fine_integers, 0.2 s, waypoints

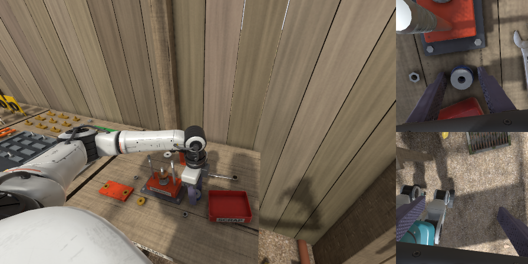R 300 -270 362, 0 0 -100, 0 -100 0, 128. L 418 297 15, 0 -1 -100, 93 36 0, 56. Base. Camera 138 56 546, 64 53 -56, 64 -77 0
29977,-26984,36152,-31405,18,-13,12800,41758,29706,1482,17804,25855,-74,5575,0,0,0

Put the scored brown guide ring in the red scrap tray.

29975,-26983,36156,-31405,18,-13,12800,41724,29754,2518,17785,25865,-74,5575,3,0,1
